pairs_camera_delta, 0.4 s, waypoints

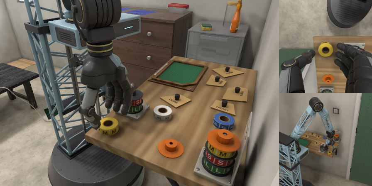R -92 56 574, 0 86 52, 52 -44 73, 65, tips 0 -46 176, 30 43 178, 0 43 178, -30 43 178. Camera 400, 0 -86 -51

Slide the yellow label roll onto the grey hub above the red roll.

position x=+1 y=+25 z=+14 grip=+1 thumb thumb_x=+0 thumb_y=-1 thumb_z=+0 index index_x=+0 index_y=+0 index_z=+0 middle middle_x=+0 middle_y=+0 middle_z=+0 ring ring_x=+0 ring_y=+0 ring_z=+0
